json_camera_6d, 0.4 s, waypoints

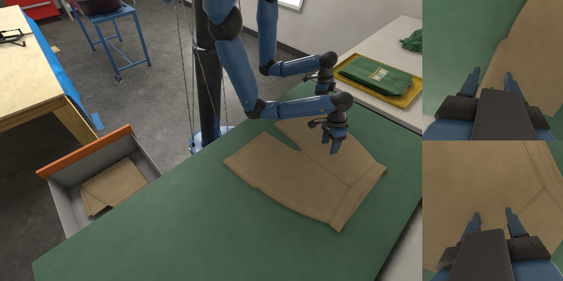R 518 24 845, 21 73 65, 8 65 -76, 57. L 578 -197 1009, 24 74 63, -67 60 -45, 56. Base. Camera 970, -2 -61 -79
{"right": {"position": [0.518, 0.024, 0.845], "rotation": [0.975, -0.206, -0.079, 0.075, 0.647, -0.759], "gripper": 0.057}, "left": {"position": [0.578, -0.197, 1.009], "rotation": [0.707, 0.314, -0.634, -0.666, 0.596, -0.448], "gripper": 0.056}, "base": [0.000, 0.000, 0.000]}

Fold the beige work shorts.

{"right": {"position": [0.602, 0.047, 0.825], "rotation": [0.882, 0.054, -0.468, -0.396, 0.623, -0.674], "gripper": 0.057}, "left": {"position": [0.557, -0.207, 1.028], "rotation": [0.666, 0.381, -0.642, -0.719, 0.560, -0.413], "gripper": 0.056}, "base": [0.000, 0.000, 0.000]}
